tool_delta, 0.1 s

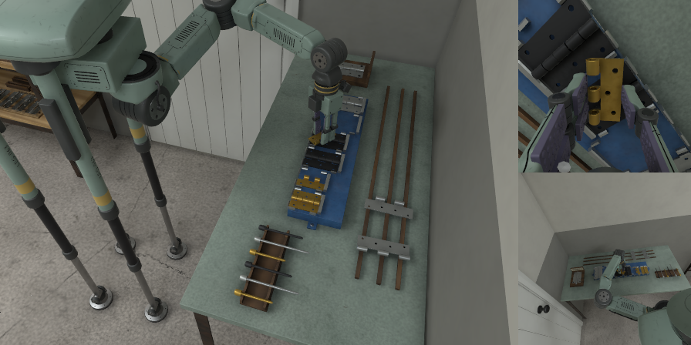R 182 788 862, 4 100 -5, -56 7 83, 35. Base. Camera 869, 0 75 67, 100 0 0

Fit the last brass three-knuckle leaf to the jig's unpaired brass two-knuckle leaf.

R546460502500504546490
